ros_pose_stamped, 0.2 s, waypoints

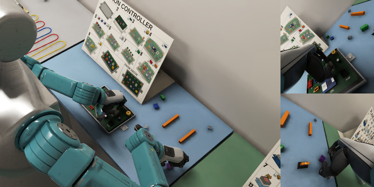R 398 -304 821, 2 -2 -100, 80 -60 3, 22, tips 17 21 107, 17 73 108, 6 43 74. L 396 3 827, 5 3 -100, -100 0 -5, 4, tips 18 -32 107, 19 -58 109, 7 -45 63. Base. Camera -57 -648 1917, 42 47 -78, 76 -65 1
right_pose: {position: {x: 0.3981, y: -0.3038, z: 0.8207}, orientation: {x: 0.896, y: 0.445, z: 0.005, w: 0.013}}
right_gripper: {position: 0.0219}
right_thumb: {thumb_x: 0.0165, thumb_y: 0.0211, thumb_z: 0.1067}
right_index: {index_x: 0.0167, index_y: 0.0726, index_z: 0.1078}
right_middle: {middle_x: 0.0064, middle_y: 0.0434, middle_z: 0.0739}
left_pose: {position: {x: 0.3962, y: 0.0029, z: 0.8270}, orientation: {x: -0.707, y: 0.707, z: -0.008, w: 0.030}}
left_gripper: {position: 0.0040}
left_thumb: {thumb_x: 0.0180, thumb_y: -0.0323, thumb_z: 0.1072}
left_index: {index_x: 0.0187, index_y: -0.0578, index_z: 0.1090}
left_middle: {middle_x: 0.0066, middle_y: -0.0447, middle_z: 0.0632}
base: {forward: 0.0000, left: 0.0000, turn_left: 0.000}

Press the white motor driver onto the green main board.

right_pose: {position: {x: 0.3983, y: -0.3037, z: 0.8206}, orientation: {x: 0.895, y: 0.445, z: 0.005, w: 0.013}}
right_gripper: {position: 0.0224}
right_thumb: {thumb_x: 0.0165, thumb_y: 0.0209, thumb_z: 0.1067}
right_index: {index_x: 0.0170, index_y: 0.0725, index_z: 0.1077}
right_middle: {middle_x: 0.0064, middle_y: 0.0433, middle_z: 0.0732}
left_pose: {position: {x: 0.3963, y: 0.0061, z: 0.8266}, orientation: {x: -0.708, y: 0.706, z: -0.009, w: 0.031}}
left_gripper: {position: 0.0000}
left_thumb: {thumb_x: 0.0183, thumb_y: -0.0389, thumb_z: 0.1030}
left_index: {index_x: 0.0203, index_y: -0.0479, index_z: 0.1031}
base: {forward: 0.0001, left: 0.0000, turn_left: 0.000}
